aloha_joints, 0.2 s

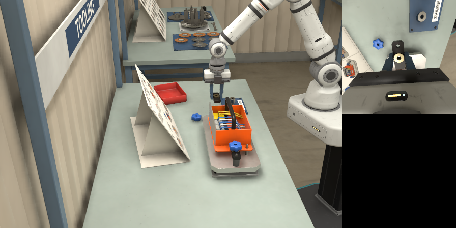R joints 21 22 113 0 45 -90, 501 -171 123, 0 0 -100, -93 36 0, 30. Torso joints 506. Camera 1286 1265 905, -32 -82 -47, -92 38 -3
[0.369, 0.388, 1.972, -0.001, 0.783, -1.572, 0.27, 0.506]

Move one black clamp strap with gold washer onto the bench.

[0.419, 0.458, 1.975, -0.007, 0.708, -1.617, 0.00, 0.506]
